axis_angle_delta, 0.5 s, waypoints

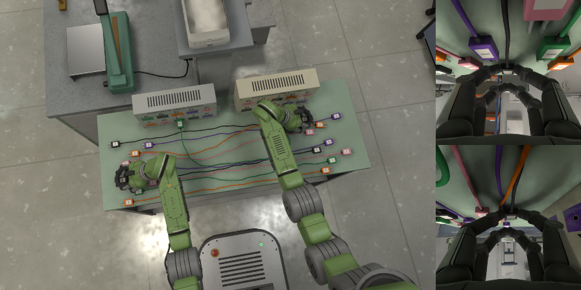R 616 -311 883, 4 -73 -68, 100 5 0, 17, tips 19 -11 146, 18 22 146, -18 3 147, -18 -7 147. L 500 408 881, 5 73 -68, -100 7 0, 17, tips 18 15 146, 18 -18 146, -18 -6 146, -18 4 146. Base. Camera 280 91 2014, 25 -4 -97, -17 -99 0

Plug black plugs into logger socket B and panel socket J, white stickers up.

right position: -0.4 3.1 4.6; rotation: 0.01 0.00 1.00 15.4; gripper: 0.2; thumb: 0.0 2.2 -1.2; index: 0.0 -3.6 -1.8; middle: 0.0 -3.7 -2.7; ring: 0.0 3.6 -2.5
left position: 1.9 -4.0 4.6; rotation: 0.02 -0.02 -1.00 13.6; gripper: 0.3; thumb: 0.0 -1.1 -0.4; index: 0.0 1.7 -0.6; middle: 0.0 1.4 -0.7; ring: 0.0 -1.5 -0.8
base: 0.0 0.0 0.0
